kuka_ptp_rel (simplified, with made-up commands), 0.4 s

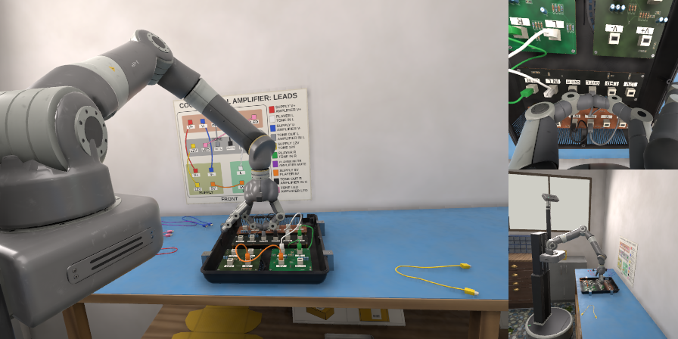R joints -30 61 -41 94 -111 -56 47, 637 11 61, -2 3 -100, -37 93 3, 0, tips 0 -11 159, 30 124 157, 0 7 161, -30 124 157. Torso joints 885. Base. Camera -128 -424 437, 85 50 -19, 49 -87 -8

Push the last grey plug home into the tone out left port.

PTP_REL {A1 0.07, A2 0.22, A3 0.10, A4 -0.13, A5 0.09, A6 0.10, A7 -0.06}
SET_thumb({thumb_x 0.0, thumb_y 9.8, thumb_z -7.5})
SET_index({index_x 0.0, index_y -9.8, index_z 7.5})
SET_middle({middle_x 0.0, middle_y -15.7, middle_z -13.5})
SET_ring({ring_x 0.0, ring_y -9.7, ring_z 7.5})
